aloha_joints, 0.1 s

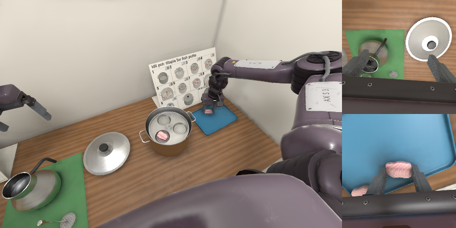R joints 97 57 -122 79 -65 9 127, 510 -414 32, 0 0 -100, 25 97 0, 46. L joints 143 40 -144 92 -74 37 128, 516 322 282, 0 0 -100, 0 -100 0, 110. Torso joints 770. Base. Camera 127 -28 624, 58 -22 -79, -36 -93 0
[2.491, 0.700, -2.511, 1.602, -1.300, 0.645, 2.238, 1.00, 1.698, 0.993, -2.134, 1.375, -1.134, 0.154, 2.220, 0.42, 0.770, 0.000, 0.000, 0.000]

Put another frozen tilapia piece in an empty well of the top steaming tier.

[2.492, 0.702, -2.511, 1.604, -1.300, 0.644, 2.238, 1.00, 1.759, 1.025, -2.116, 1.437, -1.196, 0.140, 2.202, 0.34, 0.770, 0.000, 0.000, 0.000]
